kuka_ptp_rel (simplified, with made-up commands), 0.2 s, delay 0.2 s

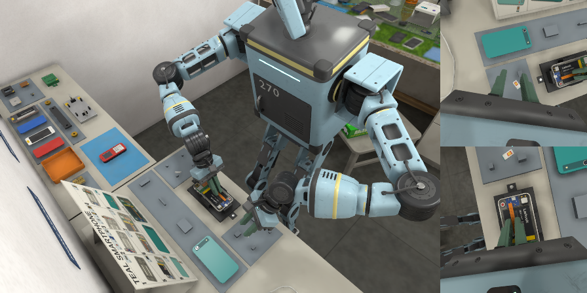R joints 87 23 -95 97 -98 55 -18, 433 22 904, 0 45 -89, 100 0 0, 7. L joints 96 57 -101 119 -123 54 45, 479 214 955, 45 -23 -86, -47 -88 -1, 30. Torso joints 495. Base. Camera 810 514 1845, -42 -51 -75, -74 67 -4

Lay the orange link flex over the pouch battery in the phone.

R: PTP_REL {A1 -0.07, A2 0.00, A3 -0.03, A4 -0.03, A5 -0.05, A6 -0.06, A7 -0.03}
R: GRIP(4.4)
